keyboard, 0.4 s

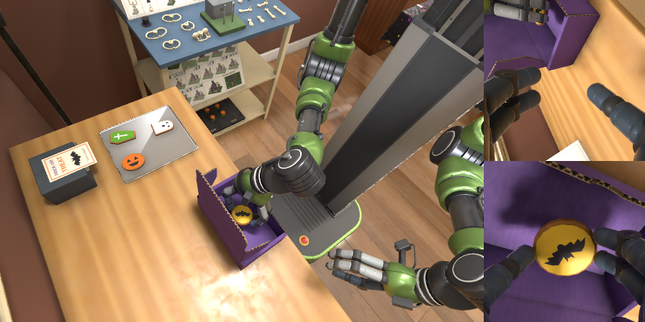R 72 638 226, -9 98 -17, 89 0 -46, 50, tips 0 -34 145, 12 33 146, -12 33 146. L 263 559 84, -78 56 30, 48 83 -29, 40, tips 0 29 146, 12 -28 147, -12 -28 147. Base. Camera 1486, 9 86 51, 99 -11 0

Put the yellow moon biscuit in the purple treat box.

R> a2 f32 s4 i6 l3 x14
